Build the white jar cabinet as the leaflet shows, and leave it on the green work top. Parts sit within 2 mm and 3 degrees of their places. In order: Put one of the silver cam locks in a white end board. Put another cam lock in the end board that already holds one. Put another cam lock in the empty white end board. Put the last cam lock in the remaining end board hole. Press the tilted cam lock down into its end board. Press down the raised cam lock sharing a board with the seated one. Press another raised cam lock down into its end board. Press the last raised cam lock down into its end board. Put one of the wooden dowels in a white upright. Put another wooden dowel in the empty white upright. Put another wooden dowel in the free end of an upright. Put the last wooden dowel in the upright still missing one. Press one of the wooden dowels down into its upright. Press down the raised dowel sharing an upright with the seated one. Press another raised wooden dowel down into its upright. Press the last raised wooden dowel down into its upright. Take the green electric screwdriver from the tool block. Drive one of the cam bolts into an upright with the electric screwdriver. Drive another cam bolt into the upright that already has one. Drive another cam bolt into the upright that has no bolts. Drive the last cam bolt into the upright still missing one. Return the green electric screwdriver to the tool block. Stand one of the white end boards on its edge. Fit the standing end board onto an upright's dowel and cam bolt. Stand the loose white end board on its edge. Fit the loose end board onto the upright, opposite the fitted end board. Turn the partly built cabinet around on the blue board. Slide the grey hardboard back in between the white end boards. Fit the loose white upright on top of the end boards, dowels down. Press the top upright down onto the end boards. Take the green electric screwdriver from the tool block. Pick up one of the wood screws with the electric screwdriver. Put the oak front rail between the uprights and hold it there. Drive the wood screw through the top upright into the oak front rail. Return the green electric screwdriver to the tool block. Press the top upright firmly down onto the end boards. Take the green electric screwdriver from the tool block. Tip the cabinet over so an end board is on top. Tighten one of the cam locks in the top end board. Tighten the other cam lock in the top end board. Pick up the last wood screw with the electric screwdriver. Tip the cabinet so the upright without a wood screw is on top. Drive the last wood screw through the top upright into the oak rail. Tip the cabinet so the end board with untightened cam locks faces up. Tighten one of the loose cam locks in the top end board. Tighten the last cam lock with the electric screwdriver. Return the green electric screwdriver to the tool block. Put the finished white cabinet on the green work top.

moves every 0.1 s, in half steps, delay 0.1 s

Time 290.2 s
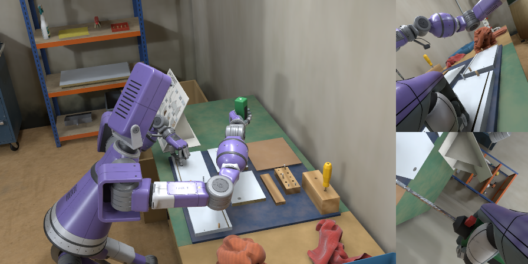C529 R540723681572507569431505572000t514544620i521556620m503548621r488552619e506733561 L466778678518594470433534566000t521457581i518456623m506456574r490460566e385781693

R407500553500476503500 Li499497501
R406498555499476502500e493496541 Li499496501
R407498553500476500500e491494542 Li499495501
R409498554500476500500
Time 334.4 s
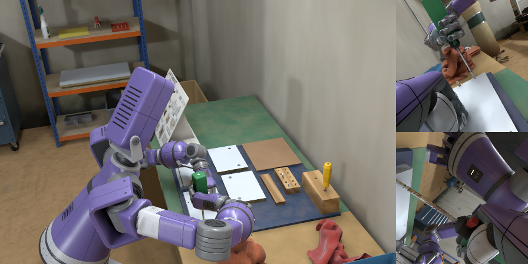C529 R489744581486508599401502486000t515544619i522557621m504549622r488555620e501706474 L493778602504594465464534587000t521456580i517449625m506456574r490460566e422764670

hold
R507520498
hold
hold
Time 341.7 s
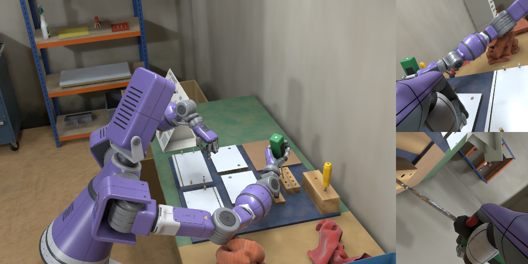C529 R577738635582475551445490583000t515545619i521557620m504548621r488554620e507743530 L497747640507598483424516564000t521456580i517452625m506456574r490460566e415738685

R503510503
hold
hold
hold
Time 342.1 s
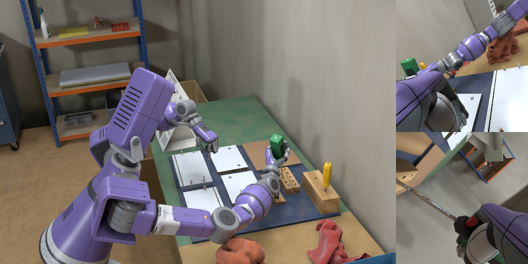C529 R577738635582475551445490583000t514545619i521557620m504548621r488554620e507743531 L497747640507598483424516564000t521456580i517452625m506456574r490460566e415738685

R500500497
R500494497
R505492504495500503500
R510492513491500508500
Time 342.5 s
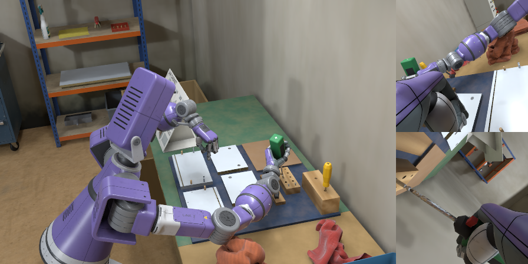C529 R577738635582476551445490583000t515545619i521557620m504548621r488554620e507743530 L497747640507598483424516564000t521456580i517452625m506456574r490460566e415738685

R513494519487500510500
R513498522485500511500
R516498521484500513500
R515498523483500514500
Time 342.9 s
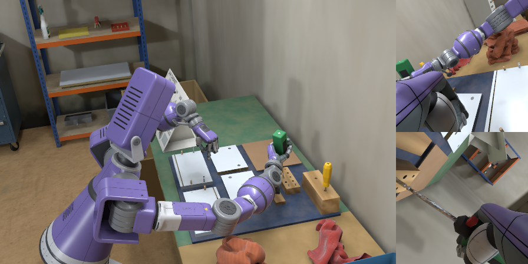C529 R580738639584486553446494584000t515545619i521557620m504548621r488554620e509736533 L497747640507598483424516564000t521456580i517452625m506456574r490460566e415738685

R516498521481500513500
R515498520483500512500
R513492519487500510500
R510488513491500508500
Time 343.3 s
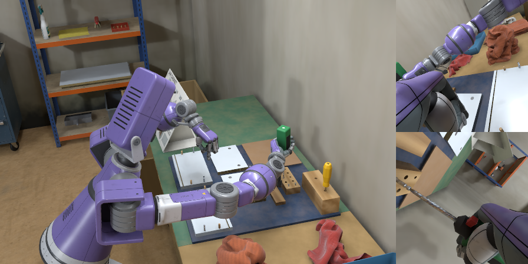C529 R583738644584499554446500584000t515545619i521557620m504548621r488554620e509725541 L497747640507598483424516564000t521456580i517452625m506456574r490460566e415738685

R505478507
R500474500497502503500
R498482499
R500494497499500502500
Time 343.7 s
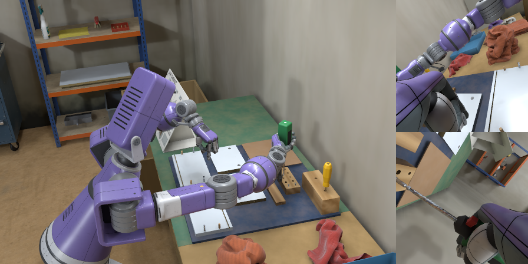C529 R584734645585503553447501585000t515545619i521557620m504548621r488554620e509719544 L497747640507598483424516564000t521456580i517452625m506456574r490460566e415738685

R500498500
hold
hold
hold
R500472500 L501512493497508500500
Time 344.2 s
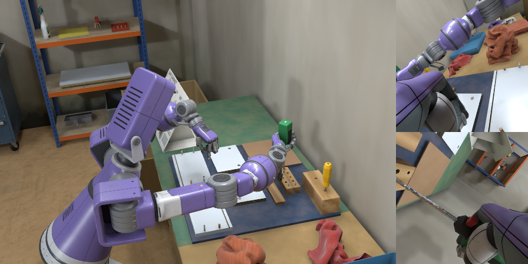C529 R584734645584503554446501584000t515545619i521557620m504548621r488554620e509718544 L497747640507598483424516564000t521456580i517452625m506456574r490460566e415738685

R494448498500498500500 L500526484494518498500
R470444486500488500500 L501540477492526494500
R441462471499476502500 L501546474492530494500
R417476459499468502500t502535478m501493497r500498500 L500550472491532495500
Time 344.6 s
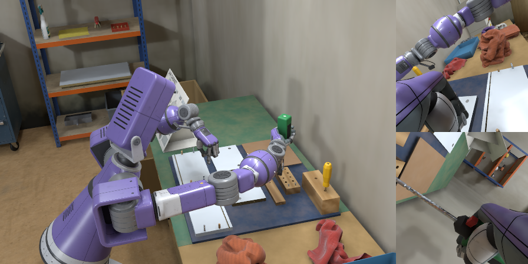C529 R582726644583503556444502583000t515545619i521557620m504548621r488554620e510713540 L497752637507598479432520571000t521456580i517452625m506456574r490460566e416742684

R405490457499462502500 L500550472490534494500
R401496456500460500500 L500552472491534492500
R398496457500458500500 L502554473491532492500
R399496455499458502500r501496499 L501560474493526496500
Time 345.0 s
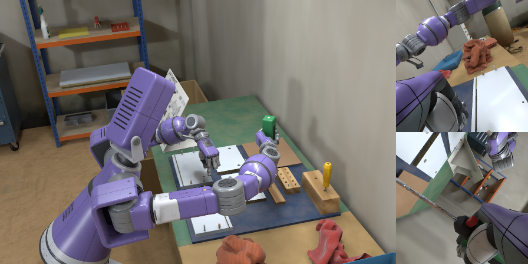C529 R566723637569503572427502569000t514545619i521557620m504549622r488555620e513708521 L497761632505596472449527582000t521456580i517452625m506456574r490460566e420752679

R399496455499458502500 L501564480494520498500
R401496456499460502500 L501554490497512497500
R400498458499460502500 L498540496
R400496458499458502500 L498532499
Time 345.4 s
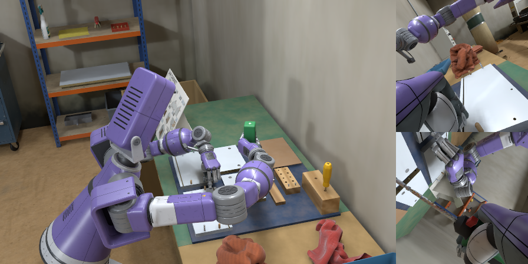C529 R544723629546503589411502546000t514545619i521557620m504549622r488555620e513705508 L498773627503594466466533588000t521456580i517452625m506456574r490460566e422759674

R401496459499458502500e495482472 L500526500
R401496459499458502500e494484476 L500518500
R400498461500458500500e493482481
R401500462500458500500
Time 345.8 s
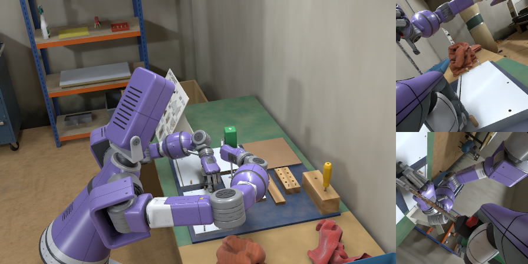C529 R519722619515503599401502515000t514545619i521557620m504549622r488555621e511702502 L498778627504594465467534588000t521456580i517452625m506456574r490460566e421760673

R402500470499460502500
R403506492499462502500
R402516517499466502500
R414526550500474500500e513506568
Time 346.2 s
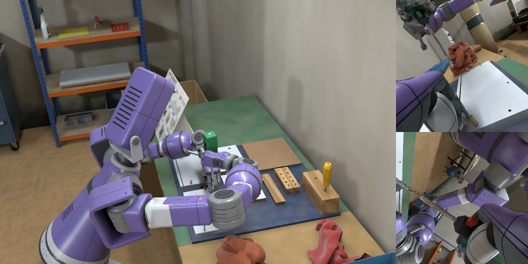C529 R498722613488503599401502488000t514545619i521557620m504549622r488555621e511701500 L498778626504594465467534588000t521456580i517452625m506456574r490460566e421760673

R432534576498484499500
R444538592498490499500
R456536591
R467538571499498502500
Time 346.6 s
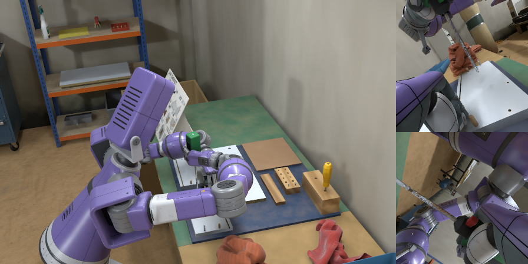C529 R481729627474503596404502474000t514545619i521557620m504549622r488555621e513704517 L498778627504594465467534588000t521456580i517452625m506456574r490460566e421760673

R481538544
R495538522
R501536508 Li500501500
R502524501
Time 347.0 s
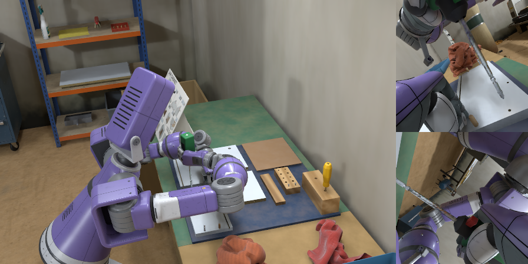C529 R476736638473503596404501473000t514545619i521557620m504549622r488555621e513711529 L498778627504594465467534588000t521456580i517452625m506456574r490460566e421760673

hold
R502500501498500499500
hold
Li500499500
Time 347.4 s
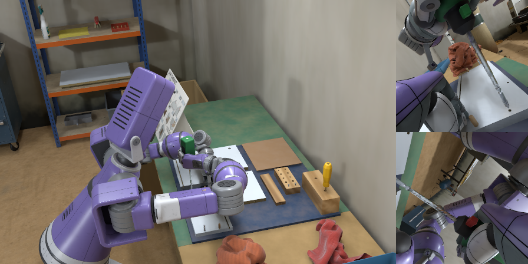C529 R476739638473503596404502473000t514545619i521557620m504549622r488555621e513713529 L498778626504594465467534588000t521456580i517452624m506456574r490460566e421760673

R504502501i499485495m501492496
R504504501
R503506503e499496507 Li500499500
R502506501m498490495
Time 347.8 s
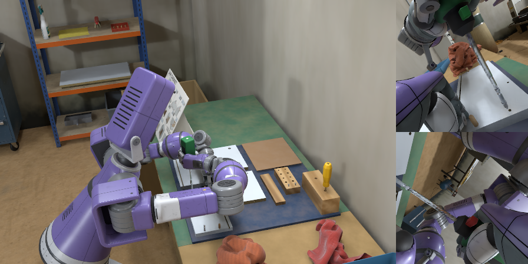C529 R476740638473503596404502473000t515544619i521557621m507549622r488555620e513713529 L498778626504594465467534588000t521456580i517453624m506456574r490460566e421760673

R502504501 Li500499500
R502504501
R502506501
hold
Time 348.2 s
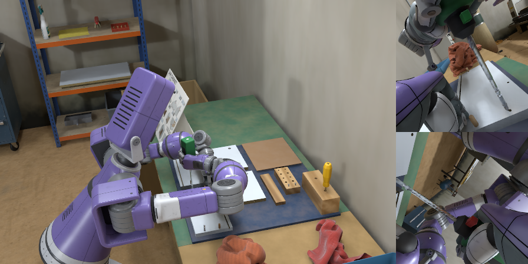C529 R476741638473503596404502473000t515544619i521557621m507549622r488555620e513713530 L498778626504594465467534588000t521456580i518453624m506456574r490460566e421760673

hold
R502500501
R502496501m498489494
R500494500 Li499498500
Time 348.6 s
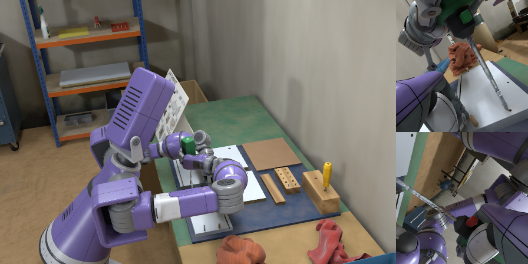C529 R476741638473504596404502473000t515544619i521557621m507549622r488555620e513713530 L498778626504594465467534588000t521456580i518453624m506456574r490460566e421760673

hold
Rm500492495r500496499
hold
Li499498500
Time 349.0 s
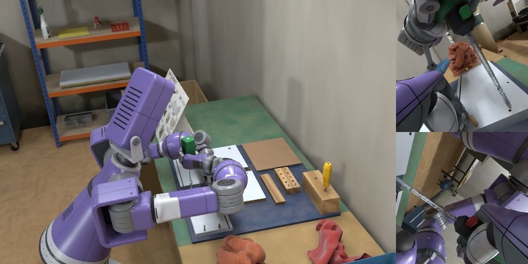C529 R476740638473503596404502473000t514544619i520558621m505548621r488554620e513713530 L498778626504594465467534588000t521456580i517453624m506456574r490460566e421760673

Ri500484494m500493496r501498499 Li499497500
R504500501 Li499496501
hold
R503500503m501494497r500497499 Li499495501
Li499495501
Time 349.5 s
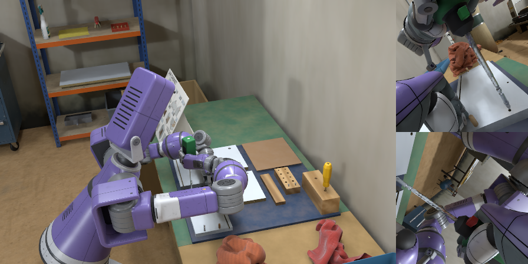C529 R476740638473503596404502473000t514545619i520557620m504548621r488554620e513713530 L498778626504594465467534588000t521456580i517453624m506456574r490460566e421760673

R502500501 Li499494501
Li499494501
R500502500498500499500 Li498493501
R500504500 Li498492501
R501506498
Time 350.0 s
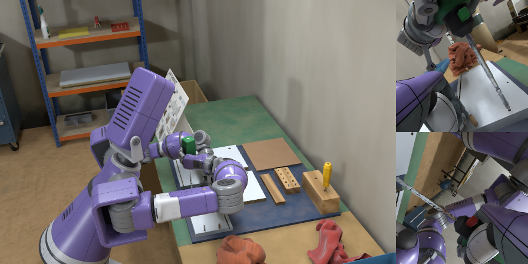C529 R476740638473503596404502473000t514545619i520557620m504549622r488554620e513713530 L498778627504594465467534588000t521456580i517452624m506456574r490460566e421760673

R501506498498500499500 Li498492502
R501506498 Li498491502
hold
Li498490502
